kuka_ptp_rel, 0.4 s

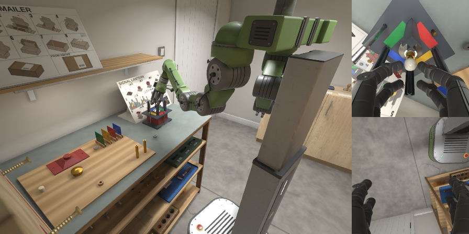R joints 73 -56 88 80 121 147 -42, 164 -464 89, 0 0 -100, 0 100 0, 126, tips 18 -74 147, 18 74 147, -18 74 147, -18 -74 147. L joints -16 29 30 59 101 143 100, 639 132 147, 19 32 -93, -86 50 0, 23, tips 18 19 147, 18 -20 147, -18 -19 147, -18 19 146. Torso joints 750. Base. Camera -272 745 635, 66 -58 -48, -65 -76 3

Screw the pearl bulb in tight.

L: PTP_REL {A1 0.38, A2 -2.48, A3 1.04, A4 2.91, A5 3.96, A6 -3.31, A7 -6.33}
L: GRIP(2.4)
L: SET_thumb({thumb_x 0.0, thumb_y -5.9, thumb_z -2.1})
L: SET_index({index_x 0.0, index_y 8.1, index_z -3.0})
L: SET_middle({middle_x 0.0, middle_y 6.6, middle_z -2.5})
L: SET_ring({ring_x 0.0, ring_y -7.2, ring_z -2.5})
